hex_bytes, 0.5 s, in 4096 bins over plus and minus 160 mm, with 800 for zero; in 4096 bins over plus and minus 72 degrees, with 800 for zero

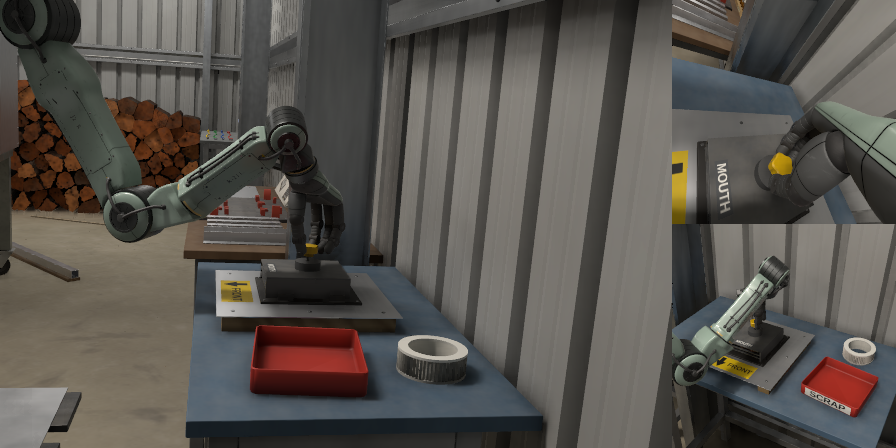R -34 304 1382, -1 100 0, 54 1 84, 27, tips 19 34 148, 27 81 150, 5 79 149, -16 75 146. Base. Camera 401, 1 18 98, 100 -7 0

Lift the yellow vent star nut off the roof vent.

8DF87472F8027F280EE58800800800800800800800800800800800800800800800
